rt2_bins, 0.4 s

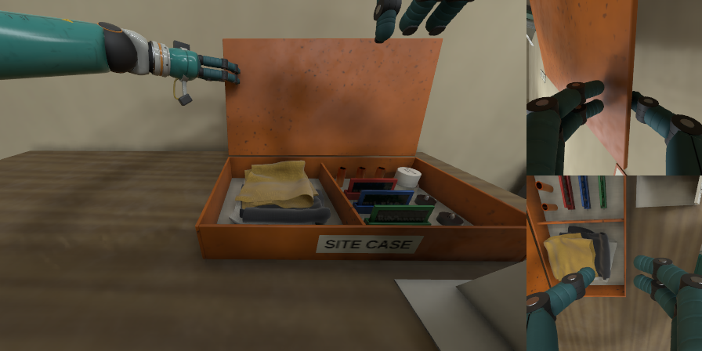R 419 -134 322, 6 0 -100, -100 0 -6, 41, tips 0 -29 146, 12 28 146, -12 29 147. L 726 84 278, 57 -80 -18, 79 60 -12, 23, tips 0 21 146, 12 -19 147, -12 -19 147. Base. Head 0 28. Camera 199 0 269, 88 0 -47, 0 -100 0

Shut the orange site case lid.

0 128 128 128 128 128 128 173 128 128 128 128 128 128 128 128 128 121 128 130 132 121 124 212 128 127 127 128 128 128 128 128 128 128 128 128 128 128
